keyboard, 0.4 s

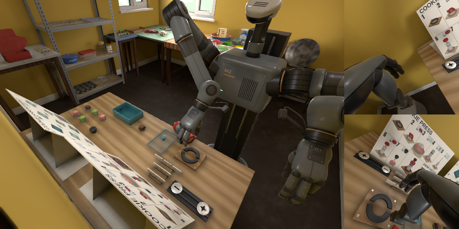R 91 520 499, -1 100 3, -73 1 -68, 65, tips 16 6 124, 27 87 125, 6 87 125, -13 40 67. L 325 424 236, -3 100 -5, 49 6 87, 60, tips 17 -8 124, 27 -85 124, 6 -84 125, -13 -40 67. Base. Camera 647, 1 62 79, 100 -2 0

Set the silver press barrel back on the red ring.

R> d3 w1 q42 l1
